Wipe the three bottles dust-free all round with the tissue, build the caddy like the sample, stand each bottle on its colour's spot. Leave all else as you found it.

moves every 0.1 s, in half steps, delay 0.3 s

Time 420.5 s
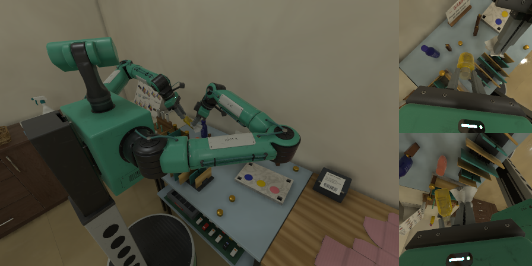C534 R485620446446584511488505401003e560588360 L472620467545589499488505401028e381568533

L497498497479464495500
L499498499458430494500e486520505
L499498499449420494500
L499498499446420493500
L499498499445422495500e479530507
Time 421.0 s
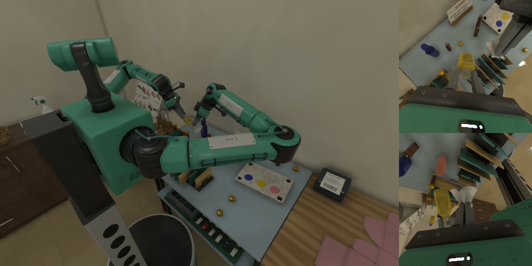C534 R485620446446584511488505401003e560588360 L472620467546589499499499400028e380568533

R497498506 L499498499445422495500
R499502542 L497498497445422498500
R500506581 L496498499441424499500
R500508598499498499500 L499498501441426499500e479528504
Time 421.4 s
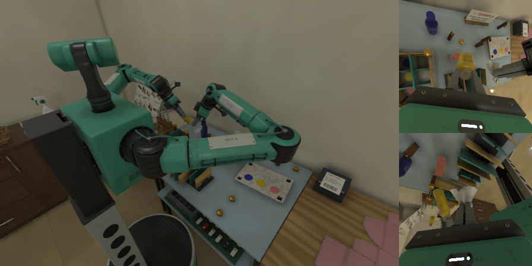C534 R485620446446584511488505401003e560588360 L472620467552585493554461425028e376574535

R493506590e480496586 L497500500439426500500
R471498553e483488561 L497498497438426502500
R456492515503502500500e491492531 L497496494442434503500
R476506501 L497496494466464502500
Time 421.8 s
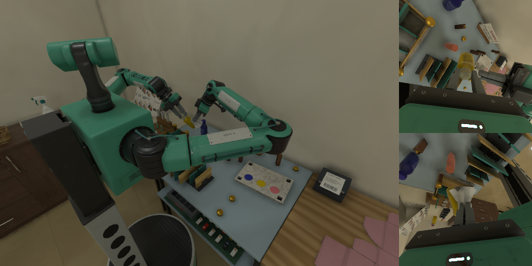C534 R485622461446584509490504401003e558588374 L472620467558581489580441489028e372581536

R507532502500500500500 L500496497494494500500
R527556502497498500500 L506496500507508496500
R535570502 L507490499510514493500
R528564500499498499500 L504490499510514493500
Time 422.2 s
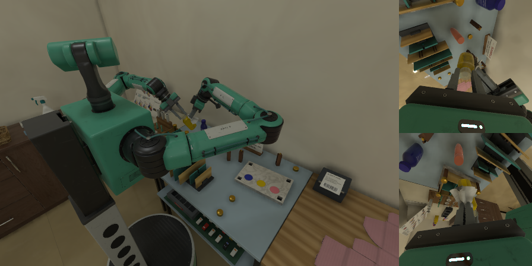C534 R479622469446584511489505401003e555587383 L471620467561578485574451545028e368586536

R520546497499498499500 L501490499510514493500
R499506493499496499500 L501492499510514493500
R478470491 L503494500511514495500
R463446491499498501500 L503494500511514495500
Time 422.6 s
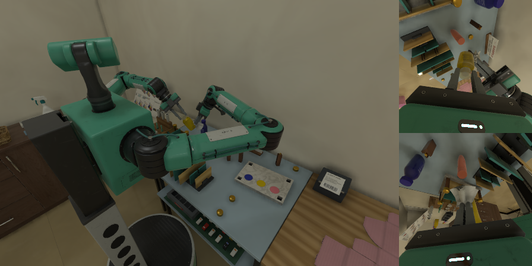C534 R486634470446584509490504401003e556593381 L471620467559579484578450537028e369585536

R459440489 L504494499511512495500
R470460492499498501500 L506494500507508493500
L506494500503504494500
hold
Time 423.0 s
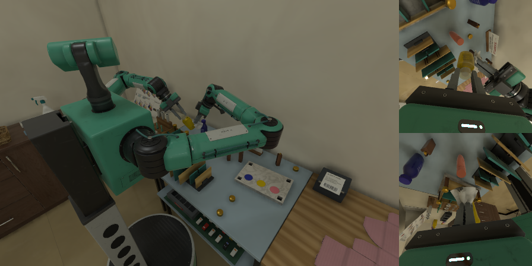C534 R484629469447584508491503400003e555591382 L471620467558580484581447526028e369584536

R493502496
hold
hold
hold
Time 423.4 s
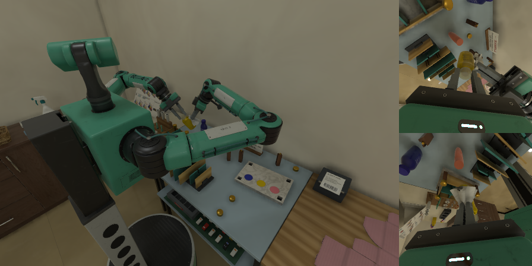C534 R481624469446584507492503400003e555588383 L470620467558580484581446522028e369584536

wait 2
R483490494499498501500 L506494500507506496500
R477480494499496501500 L504494501510512496500
R489496497 L504494501511514495500
R510520502497498500500 L503496500511514495500
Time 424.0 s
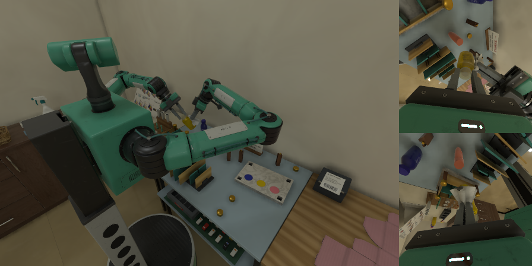C534 R481624469446584507492503400003e555588384 L470620467557580484581446521028e369584536

R528546503497498500500 L504494499511516495500
R537564503497498500500 L504492499511516495500
R534564501 L503492497511516497500
R525550498499496499500 L503492497511516495500
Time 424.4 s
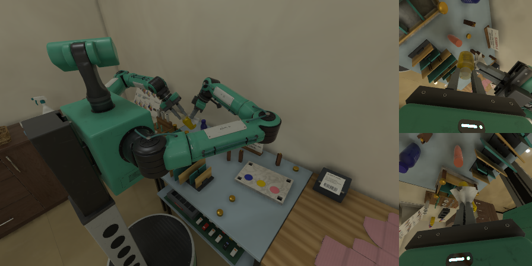C534 R481624470446584505494501400003e555588385 L471620467556581484583444509028e370583536

R502510493 L501494499511516495500
R476472490 L501494499511514495500
R461446488499498501500 L501494499511514495500
R456438487499496501500 L503494500511516495500
